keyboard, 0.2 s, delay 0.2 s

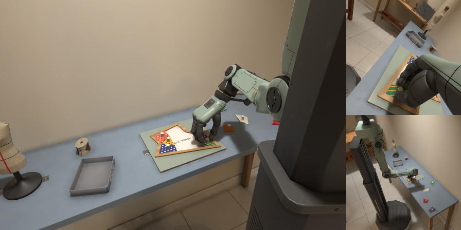R 111 515 686, 0 100 0, -94 0 -33, 19, tips 20 37 149, 31 75 150, 8 75 150, -13 48 80. Base. Camera 552, -2 51 86, 100 5 0

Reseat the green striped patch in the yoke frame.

> f1 x11 thumb -1 3 0 index 0 -2 0 middle 0 -2 0
